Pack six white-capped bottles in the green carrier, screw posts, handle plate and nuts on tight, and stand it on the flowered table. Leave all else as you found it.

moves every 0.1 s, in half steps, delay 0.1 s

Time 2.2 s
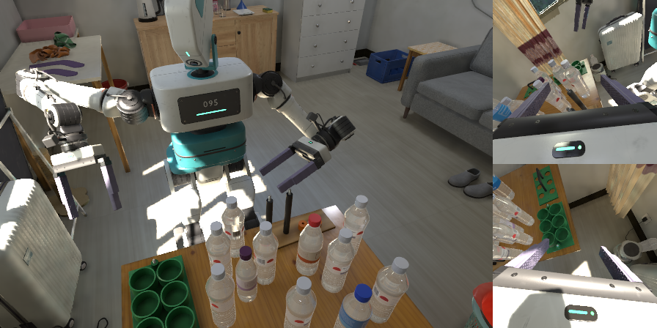C538 R394651388522583449404528505128e327597477 L512647414418538458468532589128e570671499

hold
R500496500 L500496500
R500484500e500486500 L500484500e500486500
R500470500e500468500 L500470500e499470502
R500460500e500458500 L500458500e500458500
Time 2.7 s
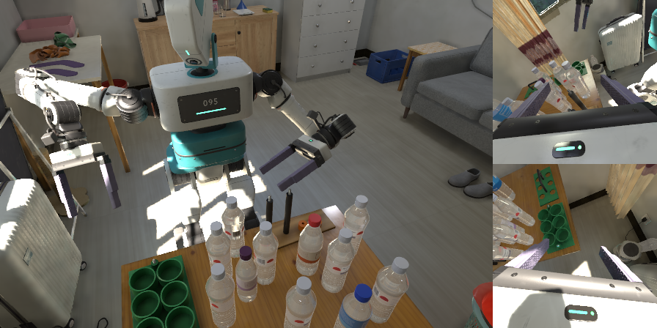C538 R394648388522583448404528505128e327596477 L512644414418538458468532589128e570670499

R500452500e500458500 L500452500e502454496
R500450500e500460500 L500452500e502454496
R500454500e500460500 L500454500e501456498
R500458500e500458500 L500458500e500458500
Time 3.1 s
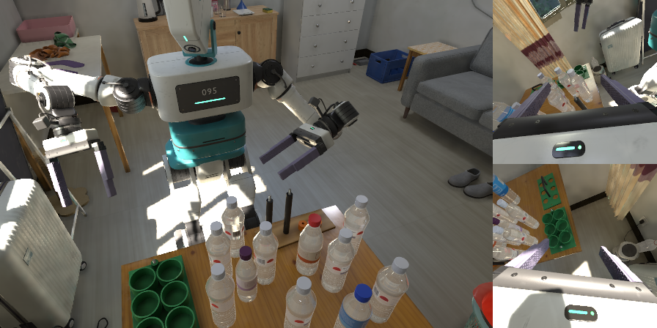C538 R394638388522583449404528505128e327587477 L512634414418538458468532589128e571660498

R500460500e500458500 L500460500e499460502
R500460500e500458500 L500460500e499460502
R500460500e500458500 L500460500e500460500
R500460500e500460500 L500460500e500460500
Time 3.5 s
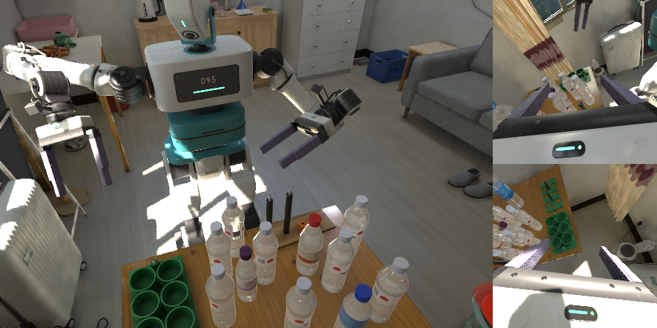C538 R394628388522583449404528505128e327576477 L512624414418538458468532589128e571648498

R500460500e500460500 L500460500e500460500
R500464500e500458500 L500464500e499462502
R500474500e501460503 L500474500e496468507
Re499476502 Le497482505
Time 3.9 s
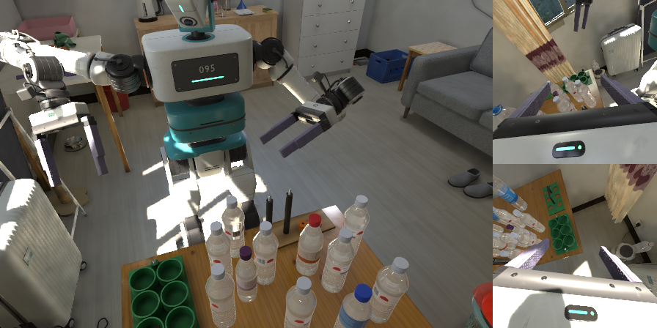C538 R394620388522583448404528505128e327569477 L512617414418538458468532589128e571642498

hold
hold
hold
hold
R509484473490504493460 L525488509500498500500
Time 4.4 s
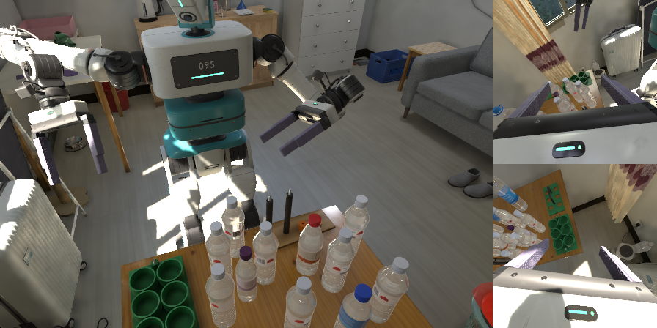C538 R394620388522583449404528505128e327566477 L512616414418538458468532589128e570640499

R518470444479508484460 L552478516504490502500
R525460434474510482460 L572474518512470502500
R530454434473508479460 L579474517521450502500
R533450438472506476460 L578478516523442503500e528474567
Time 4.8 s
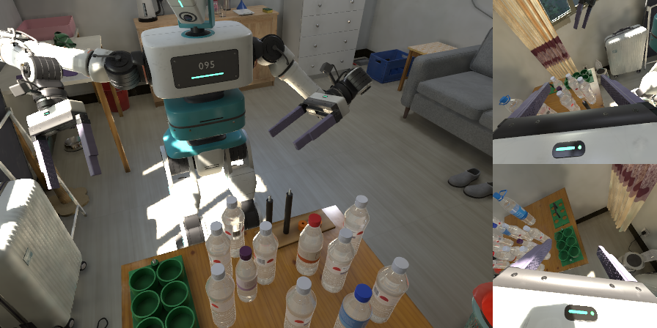C538 R398614379526574437408538506105e327568474 L522612417422539451458527587128e574637505

R537446443472504476468 L574484514525440504500e521476559
R541442447473502474500 L569490514525440504500
R543440453474500473500 L568494513525438504500
R548438460474496473500 L567498515525438504500
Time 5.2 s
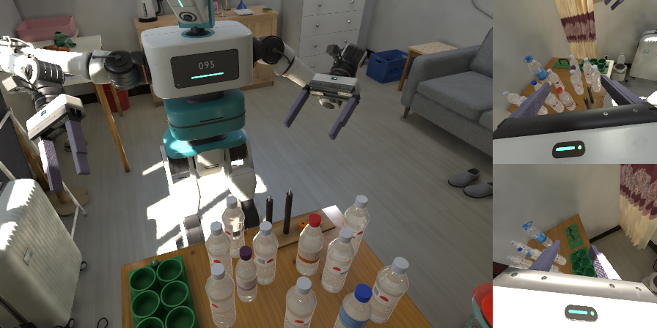C538 R406603366536553423416555499065e326572468 L539608420449549429423512563128e580630519

R551436468475494474500 L568502517525440504500
R553436476475490474500 L568508520524440506500
R557434482476488472500 L568512520524440506500
R561436491480484474500 L568520522525438504500e528434508
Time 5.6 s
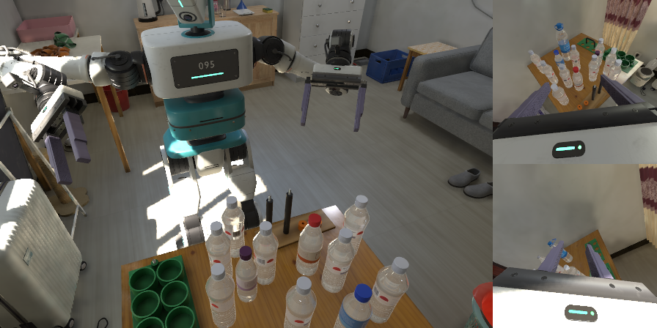C538 R417589359548530418430569484056e327576462 L554609424483562423402500522128e585620525

R564438499482482475500 L567530524525438504500
R565442509481480476500 L566542525525440504500
R568442517483476477500 L563550526525442504500
R568448525484472478500 L553552523519452503500
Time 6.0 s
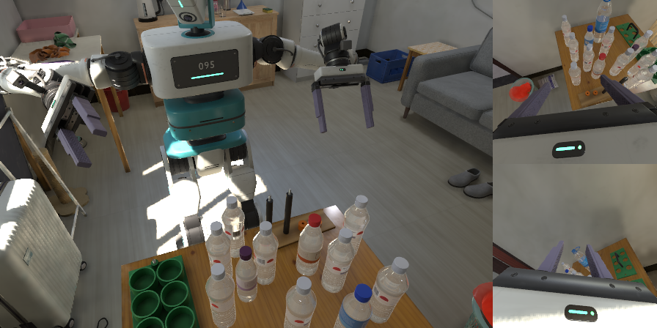C538 R433574359565505424450578462056e328582452 L570617430518577439405498470128e591602527

R569454532487472482500 L540550519512468502500
R571460542488470485500 L520532513506484501500
R571466551489466487500 L506510505
R570476557491464491500
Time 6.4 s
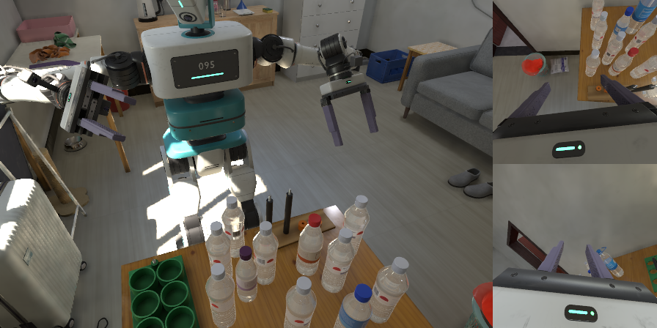C538 R448564367580488441471579446056e331585444 L577625433528582450413500451128e591602527

R567484558492466494500
R563492560494466499500
R559500560495466502500
R556506566495466504500
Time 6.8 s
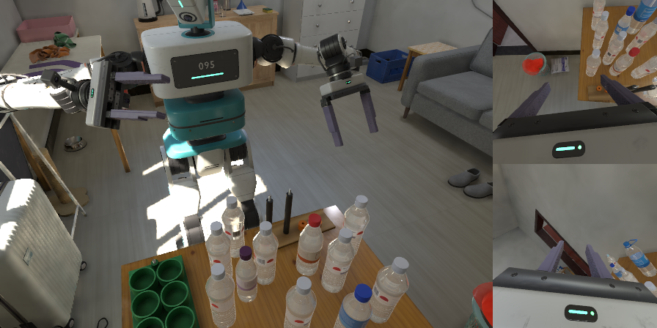C538 R463561380592483464490577436056e335586436 L577625433528582450413500451128e591602527

R555520567498466508500
R552530568500466513500
R548538568498466517500
R543546565499468520500e524468472
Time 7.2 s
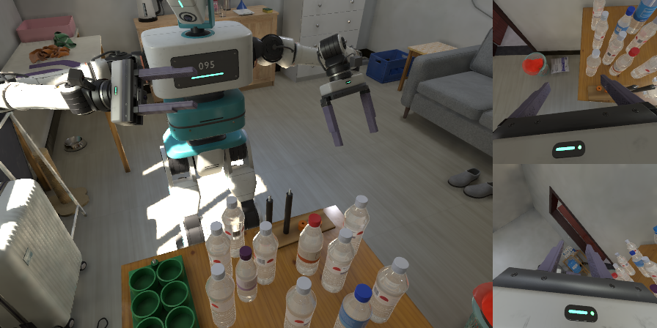C538 R475566395599490489501575434056e339582430 L577625433528582450413500451128e591602527

R538554561500472522500
R531560557498474526500
R528568551498476530500
R521570542498480533500
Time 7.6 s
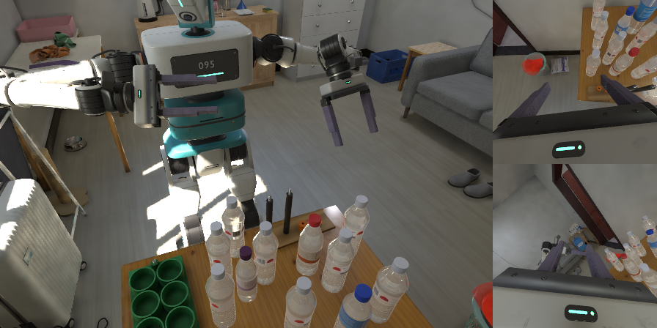C538 R482578408599507511502575433056e345574424 L577625433528582450413500451128e591602527

R515572535498484533500
R510574528498488535500
R506578519495490536500
R500576509495494536500
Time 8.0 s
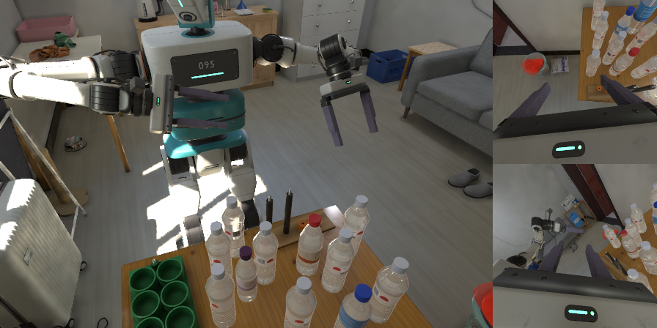C538 R485593415593529521492573432056e350567421 L577625433528582450413500451128e591602527

R497574501495496536500
R492572494492500537500
R490570485489504537500
R487564477489508535500
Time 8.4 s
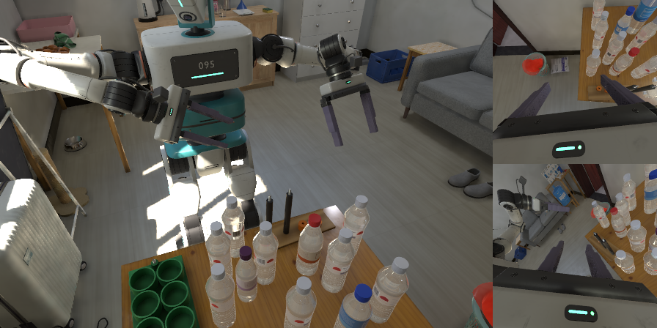C538 R485609416581554522475565428056e358556418 L577625433528582450413500451128e591602527

R484560471487510534500e548446503
R481554463485512533500e546456502
R479546458484514530500e546460504
R479540453483516527500e546460506
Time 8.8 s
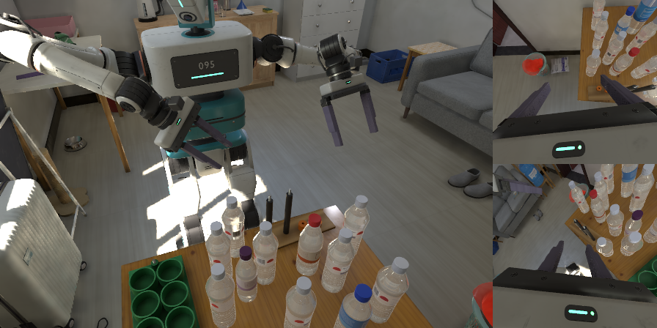C538 R481624408564577508453547425056e371543419 L577625433528582450413500451128e591602527

R480534449482518526500e550460508
R479526446480520526500e550464508
R480518444479522523500e547466509
R480510440478524520500e545470510
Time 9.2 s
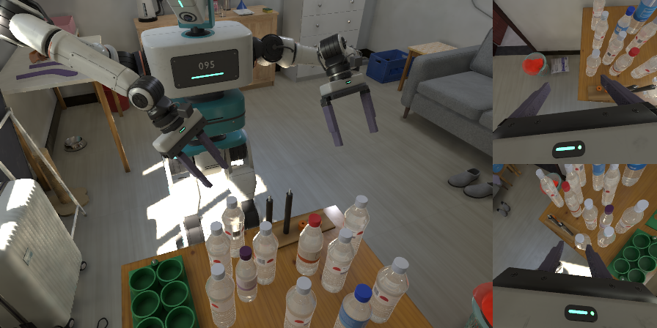C538 R476631396547587488436525428056e381535420 L577625433528582450413500451128e591602527

R481504438477524517500e541476508
R481498442476524515500e535482507
R483494446478522511500e531486505
R490492463485514508500e521492502
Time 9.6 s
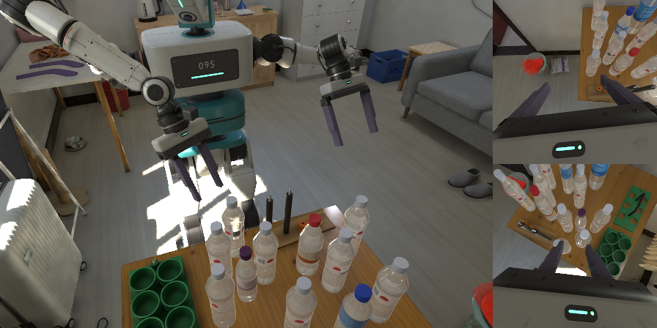C538 R472632385534589469423507437056e388532421 L577625433528582450413500451128e591602527

R497496485492506503500e508496502
hold
R499500502
hold
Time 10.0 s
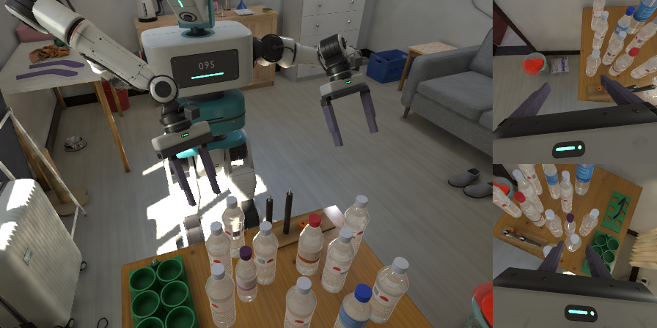C538 R471631380529587460419500442056e390531422 L577625433528582450413500451128e591602527

R505516494e502518483
R513538484e505542460
R517554477e507560447
R518560474e508568446
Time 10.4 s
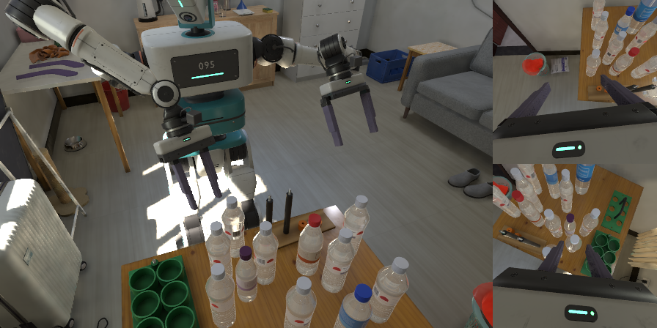C538 R472635379529587460419500441056e391535418 L577625433528582450413500451128e591602527

R517558475500500500500e509566453
R517550477e509560462
R514540482e504554471
R509532487e499548477
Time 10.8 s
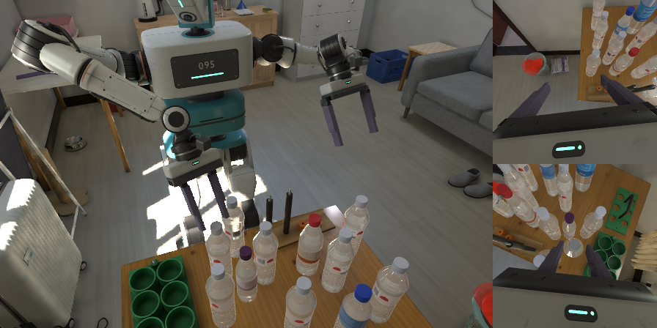C538 R476647373528587461419500441056e393549407 L577625433528582450413500451128e591602527

R505520491e496532486
hold
hold
hold
